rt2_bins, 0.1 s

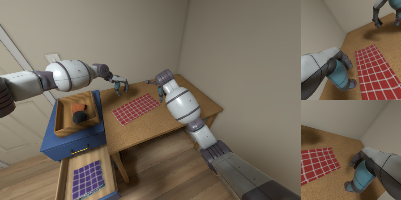R 795 -177 973, 0 0 -100, 92 -39 0, 61, tips 22 17 153, 30 99 155, 6 99 154. L 894 121 970, 0 0 -100, -71 70 0, 45, tips 21 -25 153, 30 -90 155, 6 -91 155. Base. Head -7 41. Camera 164 -10 1508, 75 -9 -66, -12 -99 0

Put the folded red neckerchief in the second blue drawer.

0 128 128 128 128 128 128 124 128 128 128 128 128 128 128 128 128 128 128 128 128 128 128 159 128 128 128 128 128 128 128 128 128 127 141 124 128 128
